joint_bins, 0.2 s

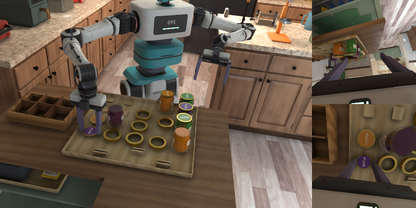R joints 80 71 -82 70 87 -88 41, 469 -554 927, 0 0 -100, 67 74 0, 62. L joints 73 56 -82 133 38 -41 48, 477 36 1049, 60 -64 -47, 73 68 0, 128. Torso joints 392. Base. Camera 1337 -789 1636, -71 44 -54, 48 87 8

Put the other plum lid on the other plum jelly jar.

131 128 130 129 127 124 128 116 128 128 128 128 128 128 128 255 128 128 128 128
